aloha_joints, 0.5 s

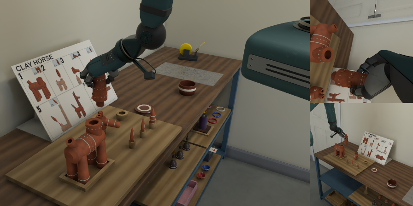R joints -27 52 118 -43 -55, 560 237 288, 61 -24 -76, 37 93 0, 32, tips 16 22 124, 21 69 125, 4 69 125. Torso joints 936. Base. Camera -148 679 648, 64 -61 -46, -67 -74 4
[-0.477, 0.904, 2.068, -0.752, -0.959, 0.33, 0.016, 0.022, 0.124, 0.021, 0.069, 0.125, 0.004, 0.069, 0.125, 0.936, 0.000, 0.000, 0.000]

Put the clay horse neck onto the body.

[-0.585, 0.951, 2.073, -0.805, -0.951, 0.18, 0.017, 0.045, 0.117, 0.020, 0.054, 0.121, 0.004, 0.061, 0.123, 0.936, 0.000, 0.000, 0.000]
